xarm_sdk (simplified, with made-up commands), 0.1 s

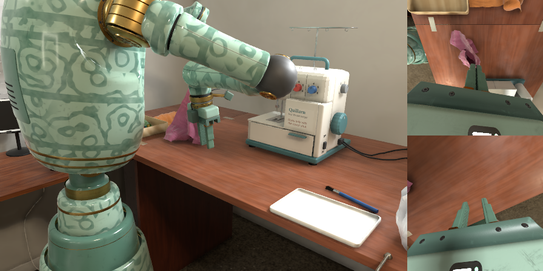R 330 -135 83, 14 -2 -99, -11 -99 1, 30. L 480 137 253, -1 0 -100, 100 -6 -1, 2. Base. Camera -243 -908 416, 56 77 -31, 81 -59 0
right.set_servo_cartesian([329.7, -134.6, 83.3, 179.5, -7.9, -6.1])
right.set_gripper_position(234)
left.set_servo_cartesian([480.2, 136.7, 252.6, -179.4, -0.1, 86.7])
left.set_gripper_position(13)
base.move(0.0, 0.0, 0.0)

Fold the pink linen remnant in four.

right.set_servo_cartesian([329.6, -134.7, 83.3, 179.5, -7.8, -6.1])
left.set_servo_cartesian([500.0, 146.7, 231.8, -179.9, -0.2, 85.2])
left.set_gripper_position(29)
